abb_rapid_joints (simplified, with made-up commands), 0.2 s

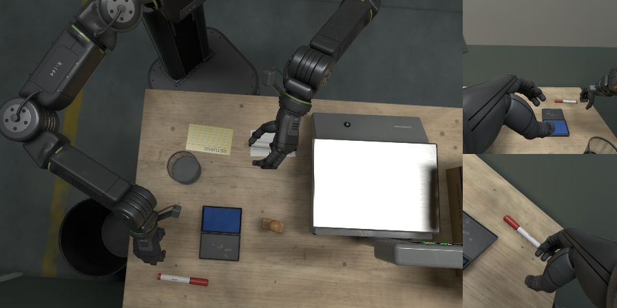R joints 51 82 -53 100 -124 69 -112, 506 -498 86, 2 11 -99, 72 -69 -6, 34, tips 13 16 104, 17 62 105, 3 63 105, -10 63 102, -23 65 92. L joints 87 12 -72 92 -109 48 -111, 503 -193 275, -22 -67 -71, -88 44 -14, 36, tips 12 -15 104, 20 -63 105, 6 -63 105, -9 -34 56, -18 -33 50. Torso joints 743. Camera 565 -316 1052, -12 10 -99, 66 75 0
T_ROB_R: MoveAbsJ [50.6,81.8,-52.7,99.9,-124.1,69.3,-112.0], v10, fine, tool0;
T_ROB_R: g_MoveTo 34.0;
T_ROB_R: Set_thumb [12.6,16.0,104.3];
T_ROB_R: Set_index [17.4,62.4,105.2];
T_ROB_R: Set_middle [3.2,62.8,104.9];
T_ROB_R: Set_ring [-10.5,63.3,102.2];
T_ROB_R: Set_little [-22.9,65.0,91.6];
T_ROB_L: MoveAbsJ [86.6,11.6,-71.9,91.6,-108.7,48.0,-111.4], v10, fine, tool0;
T_ROB_L: g_MoveTo 35.8;
T_ROB_L: Set_thumb [12.4,-15.0,104.3];
T_ROB_L: Set_index [20.4,-63.4,105.4];
T_ROB_L: Set_middle [5.5,-63.4,105.2];
T_ROB_L: Set_ring [-8.5,-33.6,55.6];
T_ROB_L: Set_little [-18.0,-32.6,50.0];
Set_torso [743.2];

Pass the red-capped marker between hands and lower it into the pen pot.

T_ROB_R: MoveAbsJ [60.1,68.9,-58.6,87.4,-134.5,81.3,-119.0], v300, fine, tool0;
T_ROB_R: g_MoveTo 34.3;
T_ROB_R: Set_thumb [12.7,15.6,104.4];
T_ROB_R: Set_index [17.3,62.6,105.2];
T_ROB_R: Set_middle [3.2,63.4,105.1];
T_ROB_R: Set_ring [-10.5,63.4,102.2];
T_ROB_R: Set_little [-23.6,64.9,91.7];
T_ROB_L: MoveAbsJ [84.6,11.1,-68.3,90.3,-108.4,43.9,-106.6], v150, fine, tool0;
T_ROB_L: g_MoveTo 36.0;
T_ROB_L: Set_thumb [12.5,-14.8,104.3];
T_ROB_L: Set_middle [5.5,-63.5,105.1];
T_ROB_L: Set_ring [-8.7,-33.6,55.0];
T_ROB_L: Set_little [-17.7,-32.6,50.1];
Set_torso [744.3];
